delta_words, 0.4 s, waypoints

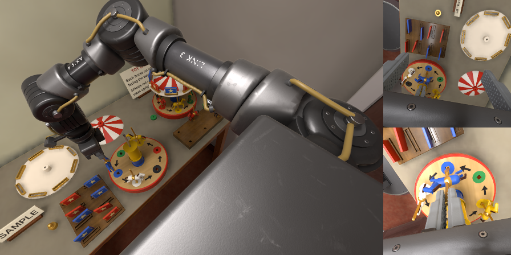R -326 550 292, 0 100 -1, -58 1 81, 5. L -530 341 173, 0 100 0, -69 0 73, 110. Base. Camera 762, 0 80 60, 100 0 0

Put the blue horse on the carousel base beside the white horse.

R right 3 down 33 away 2 tipaway 1 ccw 1 close 5 L right 1 up 1 B500500500
